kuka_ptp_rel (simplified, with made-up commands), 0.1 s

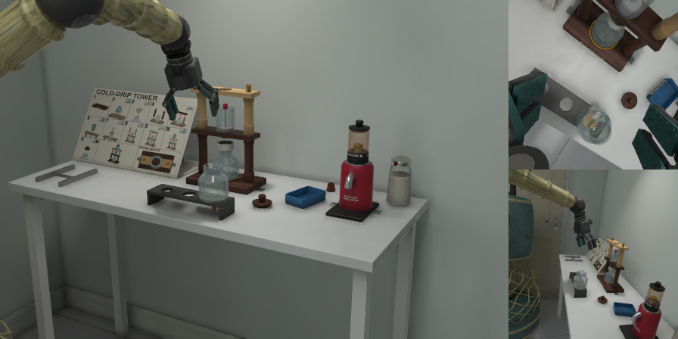R joints 135 43 50 110 110 56 2, 749 -157 263, 30 19 -93, 79 -60 13, 102. Torso joints 510. Camera 123 -1739 631, 43 85 -30, 89 -45 0

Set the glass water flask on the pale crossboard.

PTP_REL {A1 1.55, A2 1.13, A3 -1.95, A4 1.86, A5 -2.05, A6 -1.32, A7 5.09}
SET_torso({t1 -1.4})
